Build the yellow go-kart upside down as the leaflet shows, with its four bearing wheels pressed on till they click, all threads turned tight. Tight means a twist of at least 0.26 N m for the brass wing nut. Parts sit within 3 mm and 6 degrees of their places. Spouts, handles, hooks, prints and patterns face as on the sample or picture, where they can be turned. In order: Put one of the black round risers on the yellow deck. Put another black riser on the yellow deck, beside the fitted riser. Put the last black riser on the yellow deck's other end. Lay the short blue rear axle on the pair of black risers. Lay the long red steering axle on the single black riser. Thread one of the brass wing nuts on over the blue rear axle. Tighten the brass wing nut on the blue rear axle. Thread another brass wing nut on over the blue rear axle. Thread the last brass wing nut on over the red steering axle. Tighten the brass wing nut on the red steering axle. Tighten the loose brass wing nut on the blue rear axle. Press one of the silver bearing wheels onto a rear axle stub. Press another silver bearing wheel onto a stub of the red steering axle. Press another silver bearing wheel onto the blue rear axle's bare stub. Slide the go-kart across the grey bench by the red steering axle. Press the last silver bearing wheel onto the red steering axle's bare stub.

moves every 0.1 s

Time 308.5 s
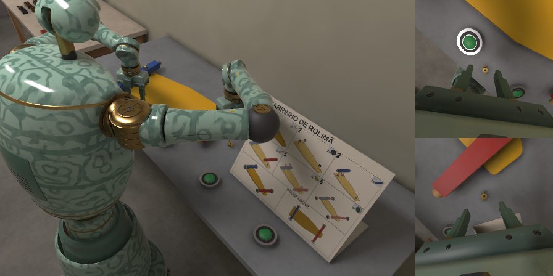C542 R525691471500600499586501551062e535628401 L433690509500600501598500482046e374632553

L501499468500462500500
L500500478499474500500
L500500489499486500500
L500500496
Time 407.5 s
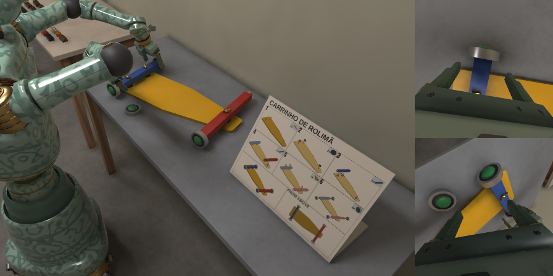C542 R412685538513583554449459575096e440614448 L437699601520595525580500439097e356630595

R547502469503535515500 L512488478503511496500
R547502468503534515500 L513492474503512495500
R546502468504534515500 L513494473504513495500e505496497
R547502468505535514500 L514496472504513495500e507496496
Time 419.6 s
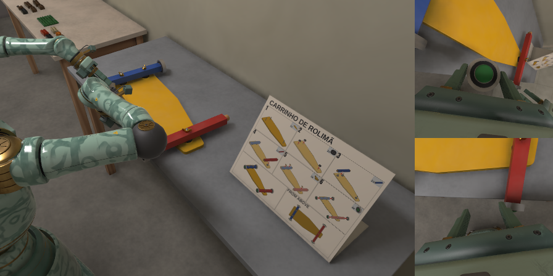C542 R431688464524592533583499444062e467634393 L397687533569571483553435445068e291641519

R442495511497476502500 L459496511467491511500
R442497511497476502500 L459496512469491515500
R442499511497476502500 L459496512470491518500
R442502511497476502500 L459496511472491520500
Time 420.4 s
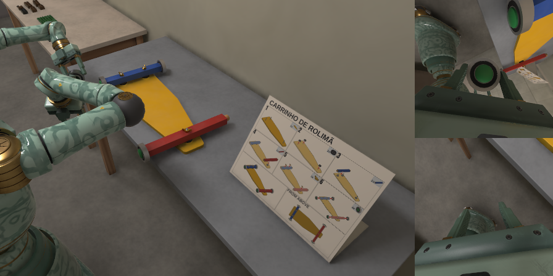C542 R382689473497595530599499510062e447635424 L364684543543568441589457515068e295636519

R472504504499489500500 L482497505491497512500
R485502502500494500500 L491497502496499507500
hold
hold
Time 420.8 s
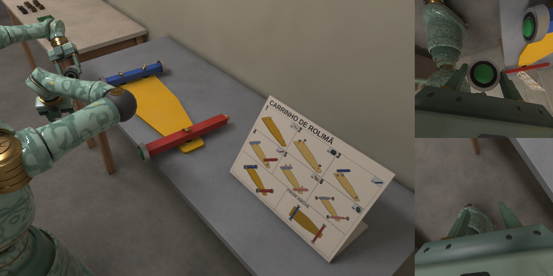C542 R374690475494596529598499521062e442635428 L359684544537568436593468520068e299635519

R500499499500500501500 L499499499
hold
hold
hold
B501501498
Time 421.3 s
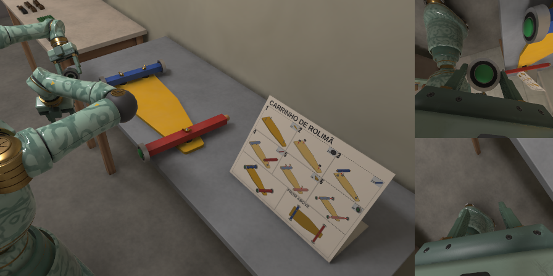C542 R374690475494596529598500521062e443636428 L359684544537568436593469520068e299635519

B502502494
R500500500 L500499500 B504504490
B506506486
B508508481
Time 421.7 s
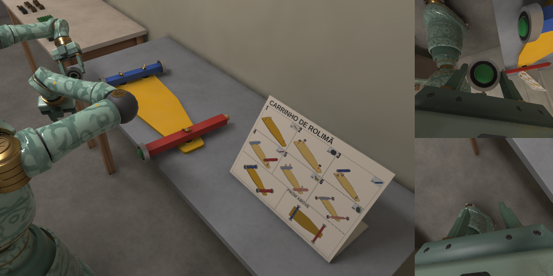C542 R376690476494596529598500518062e443636427 L363684545535568435593469518068e303635522

B509510477
B511511474
B513513470
B514514466
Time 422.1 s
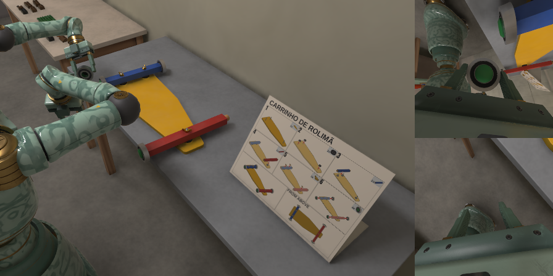C542 R382690478497596529599500511062e445636425 L374684549530568433594469510068e312635531

B515515463
B517517460
B518518456
B519519453
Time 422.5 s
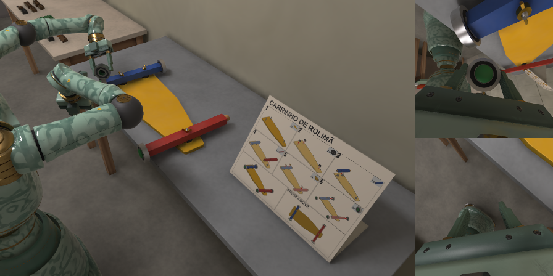C542 R392690482500596529600500498062e448636420 L393684553522568430595469499068e329635542

B521520451
B522521449
B522522447
B523522445
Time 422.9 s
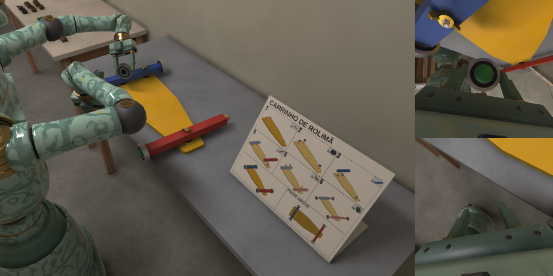C542 R405690484505596529599500483062e451636415 L416684554510568427594469484068e352635553

B524523444
B525523443
B525524442
B525524441
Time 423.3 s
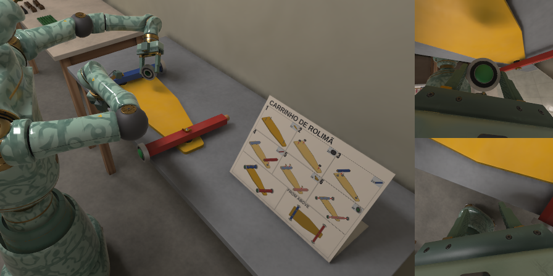C542 R420690484510596528594500466062e453636408 L443684551498568426590469468068e379635562

B525524440
B525524440
B525524441
B525524442
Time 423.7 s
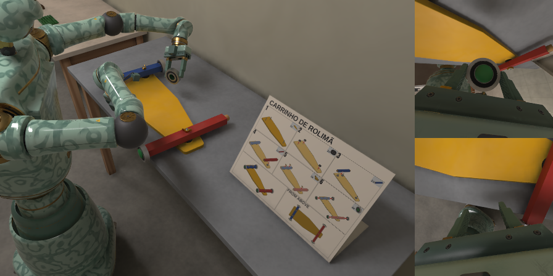C542 R434690482514596526587500450062e454636401 L469684543485568428582469453068e409635565

B524523443
B523522444
B523522446
B522522448
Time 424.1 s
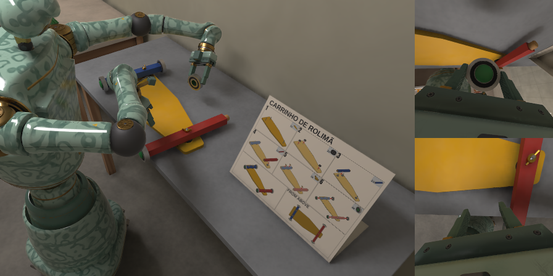C542 R448690477519596523577500436062e453636394 L493684532473568432573469440068e436635563

B521521450
B520519452
B519518454
B518518457
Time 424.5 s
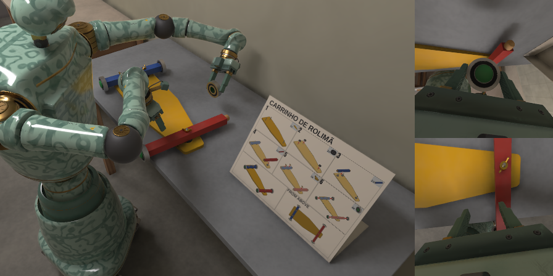C542 R459690471522596520567500426062e452636388 L511684519463568436564469430068e460635558

B517517461
B515515465
B513513468
B512512471
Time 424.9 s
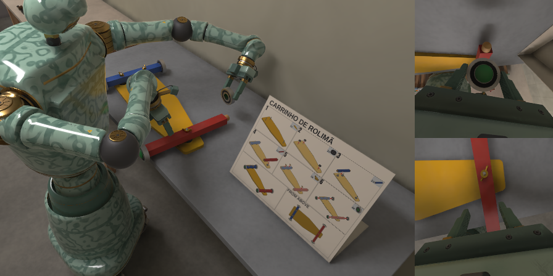C542 R467690466524596517558500419062e451636384 L524684508456568441556469423068e477635552

B511510475
B509509479
B507507483
B505505487
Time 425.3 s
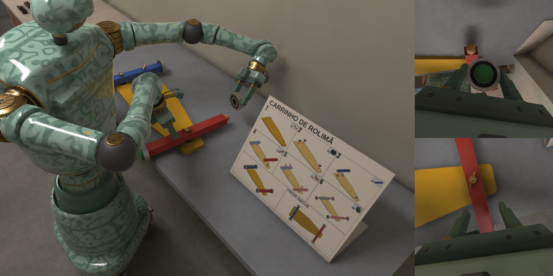C542 R471690462525596516553500415062e450636382 L531684500452568444550469419068e487635548

B503504491
hold
hold
hold
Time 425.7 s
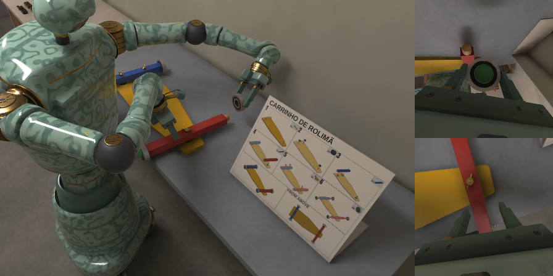C542 R472690461525596515551500414062e449636381 L532684498451568445549469419068e490635547

hold
hold
hold
R499501501 L499500501
R496512503500499500500 L495510504500499500500
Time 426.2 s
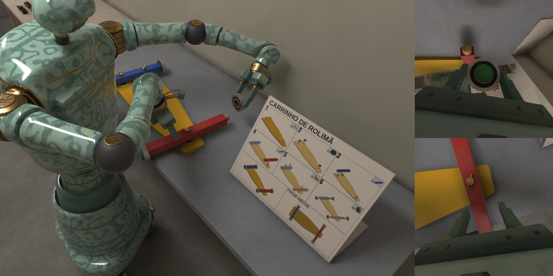C542 R472690461525596515551500414062e449636381 L532684498452568445549469419068e489635547

R494524505500498500500 L491521508500498500500
R493532507500497500500 L489528511499497501500
R493534507500497500500 L488530511
R495531505 L490526508500498500500
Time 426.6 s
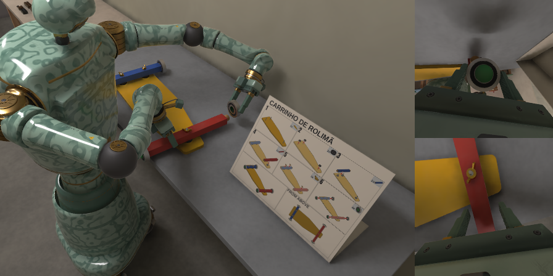C542 R469703464524596516555500416062e449644384 L528696502453567443552469421068e487641553

R498525503 L493519505
R500519502 L496515502
R500514501 L497514500
R500507501 L498508499
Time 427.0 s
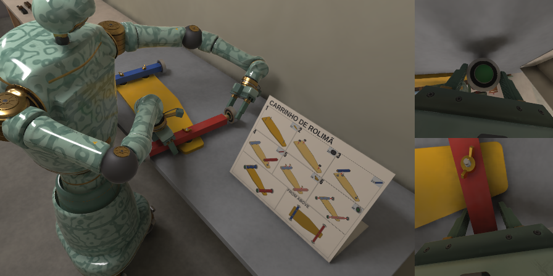C542 R469713465524596516555500416062e448650385 L526704503454567442553469421068e485645555

hold
hold
hold
R500500499500500500460
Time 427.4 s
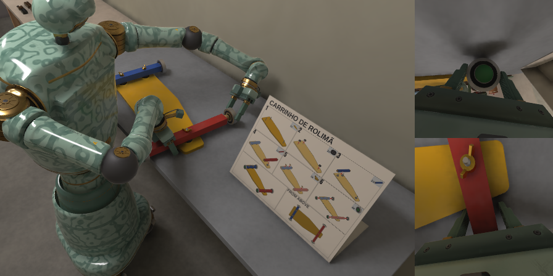C542 R469713465524596516555500416057e448650385 L526704503454567442553469421068e485645555

R499500499500500500460
R499499500500500500460
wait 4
L499498499
L497498498
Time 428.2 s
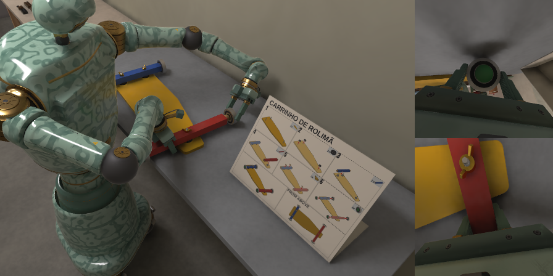C542 R469713465524596516555500416037e448650385 L526704503454567442553469421068e485645555

L496498497
L495499497
L494499497
L494498497
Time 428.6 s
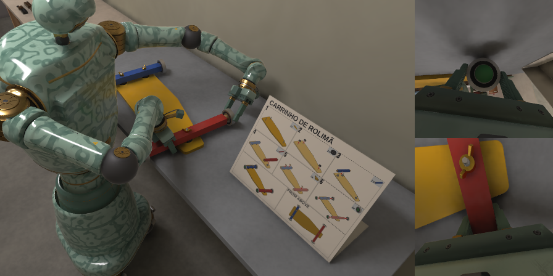C542 R469713465524596516555500416037e448650385 L524704501454567443553469421068e485645556

L494498497
L494498497
L496499498
hold
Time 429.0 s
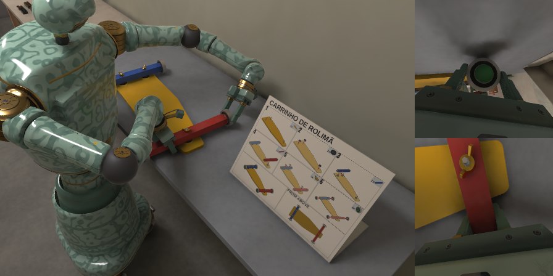C542 R469713465524596516555500416037e448650385 L522704500454567442553469421068e484645558

hold
R500499501 L497499498
R502499502 L495499497
R503500503 L493499496499500501500
R504500503499500500500 L492500495
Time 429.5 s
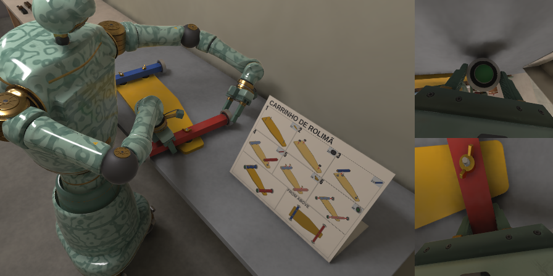C542 R469713465524596516555500416037e448650385 L522704500455568442553468421068e483645559

R506500504 L490500493499501502500
R507500505 L489501492
R508501506 L488501491
R509501507 L486501490498502503500
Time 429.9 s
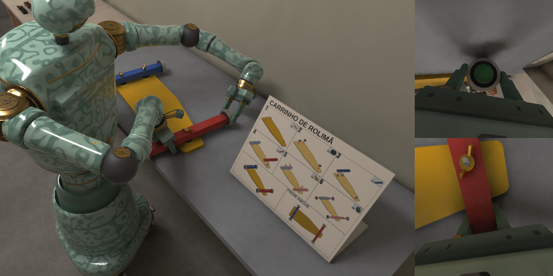C542 R469713465524596516555500416037e448650385 L522704500456568442553468422068e483645560

hold
R510501506499500501500 L487501489
hold
hold
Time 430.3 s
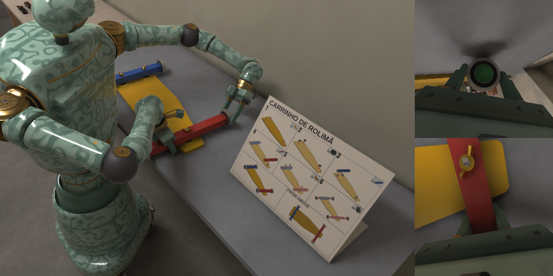C542 R469713465524596516555500417037e448650386 L522704500455569442553468421068e483645560

R507500504 L490501491
R505500502500500500500 L493500494498502503500
R503500501 L496499496499501502500
R501499500 L499499498
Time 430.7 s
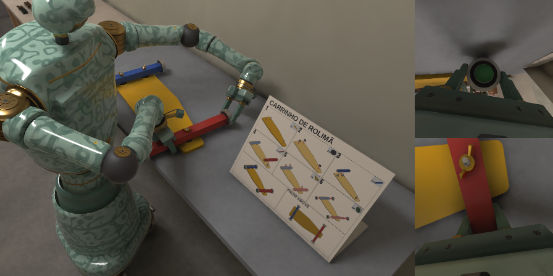C542 R469713465524596516555500417037e449650386 L522704500455568442553469421068e483645560

R499499499500500499500 L500498499499501501500
R498499498 L501498501
hold
L502498501500500500500
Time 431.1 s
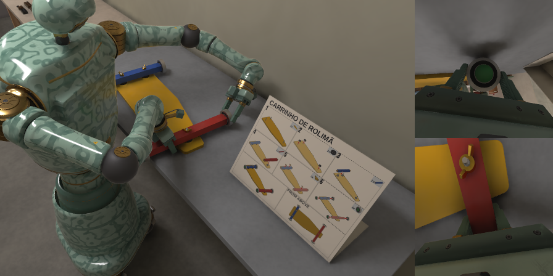C542 R469713465524596516555500416037e448650385 L522704500454567442553469421068e483645559

hold
hold
hold
R499499499 L500499501500500500529
R499499500 L499499500
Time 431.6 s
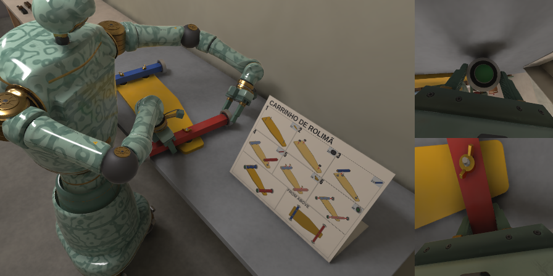C542 R469713465524596516555500416037e448650385 L522704500454568442553469421076e484645559

hold
hold
hold
hold
hold
hold
R499499500500501499500
R499499501
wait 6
R499499500500500499525
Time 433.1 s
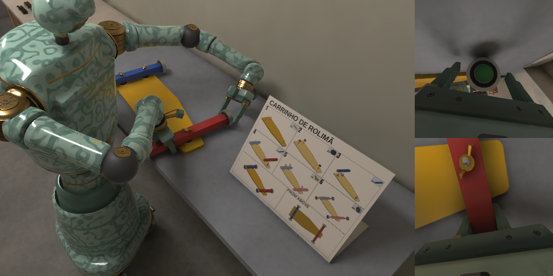C542 R469713465524596516555500416037e448650385 L522704500454567442553469421097e484645559

hold
hold
hold
hold
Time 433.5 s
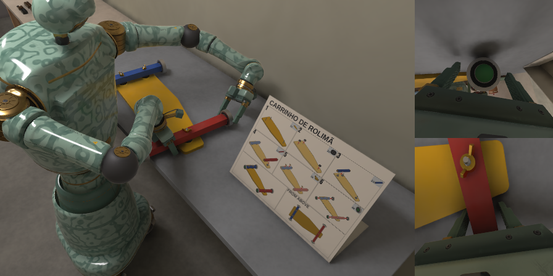C542 R469713465525596516555500416062e448650385 L522704500454567442553469421097e484645559

hold
R499488500 L498488504
R498476500 L497477507
R495468500 L495470508
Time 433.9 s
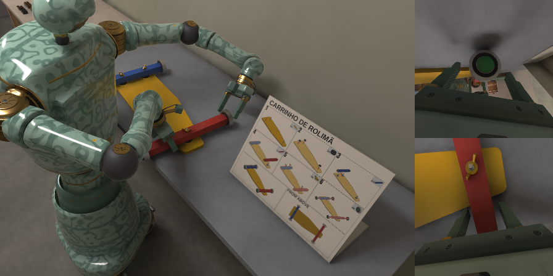C542 R469708465525596516555500416062e449647385 L521700502454568442553469421097e483642561

R493466501 L492468507
R490461503 L489463506
R487456505 L486457506
R485455506 L484455506
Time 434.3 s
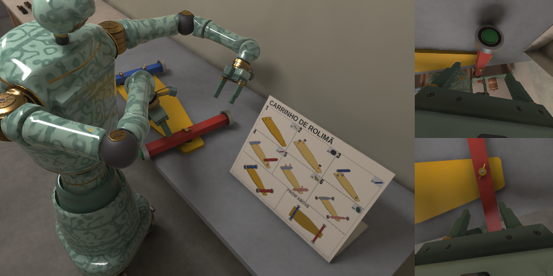C542 R464689467525595516555500416062e451636385 L516681505454568442553469421097e478636569

R486457506 L484458505
R489466505 L488467504
R492476503 L491476503
R496487501 L495487501
